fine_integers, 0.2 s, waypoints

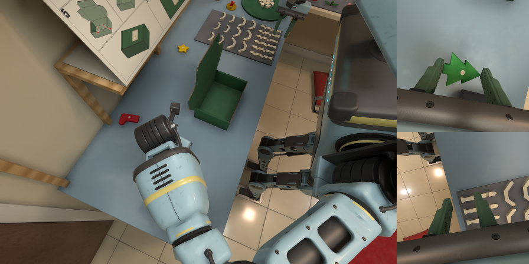R 293 -350 192, 1 20 -98, 100 -1 1, 36. L 488 257 150, -4 -31 -95, -99 11 1, 61. Base. Camera 369 444 726, 12 -40 -91, -93 -38 5
29289,-35000,19234,-21314,-21027,-2245,3632,48772,25656,14971,19271,-21474,2963,6145,0,0,0

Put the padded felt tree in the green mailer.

29297,-34992,19265,-21315,-21028,-2250,3632,46450,20877,14883,19376,-21393,2979,6004,3,-5,-2
